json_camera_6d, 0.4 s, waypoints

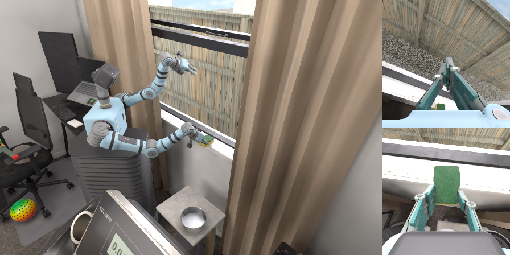R 76 87 1460, 42 34 84, 78 34 -53, 49. L 16 -345 1407, 66 9 75, 75 -12 -65, 0. Camera 1758, 1 -85 -53
{"right": {"position": [0.076, 0.087, 1.460], "rotation": [0.463, -0.878, 0.125, 0.780, 0.336, -0.528], "gripper": 0.049}, "left": {"position": [0.016, -0.345, 1.407], "rotation": [-0.032, -0.988, 0.153, 0.752, -0.124, -0.648], "gripper": 0.000}}

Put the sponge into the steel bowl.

{"right": {"position": [0.059, 0.162, 1.400], "rotation": [0.534, -0.840, 0.093, 0.710, 0.385, -0.590], "gripper": 0.048}, "left": {"position": [0.016, -0.345, 1.407], "rotation": [-0.032, -0.988, 0.152, 0.751, -0.124, -0.648], "gripper": 0.000}}
